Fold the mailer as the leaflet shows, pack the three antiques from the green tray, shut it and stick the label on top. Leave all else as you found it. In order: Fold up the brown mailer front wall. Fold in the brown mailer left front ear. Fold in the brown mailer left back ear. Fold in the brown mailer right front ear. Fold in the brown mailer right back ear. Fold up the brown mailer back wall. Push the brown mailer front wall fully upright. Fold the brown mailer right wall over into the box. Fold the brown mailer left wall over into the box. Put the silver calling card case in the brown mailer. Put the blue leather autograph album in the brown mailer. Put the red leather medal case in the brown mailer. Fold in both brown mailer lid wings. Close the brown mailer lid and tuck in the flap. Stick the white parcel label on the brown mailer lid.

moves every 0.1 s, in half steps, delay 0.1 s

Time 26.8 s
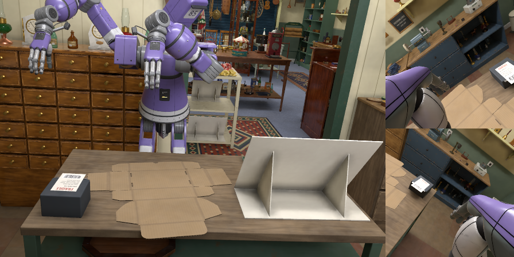C519 R360569593500600500505500400096t515488623i521606624m504606625r487607622e378503686 L468565547500600500495500600096t515512623i521394624m504394625r487393622e521560602

E365521
E376520
E402516
E438510
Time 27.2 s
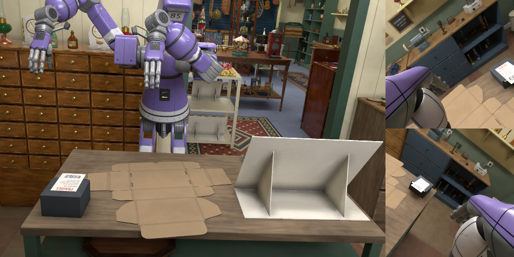C519 R360569593500600500505500400096t515488623i521606624m504606625r487607622e378503686 L468565547500600500495500600096t515512623i521394624m504394625r487393622e521560602

hold
hold
hold
hold
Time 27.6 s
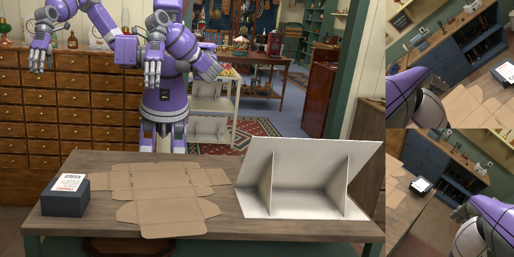C519 R360569593500600500505500400096t515488623i521606624m504606625r487607622e378503686 L468565547500600500495500600096t515512623i521394624m504394625r487393622e521560602

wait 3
Li499500500m500505500r500501500
Li497500500m500529496r500518501
Li496500500m501554477r501548490
Li495500500m502553460r502563461
Lm502533455r502546449
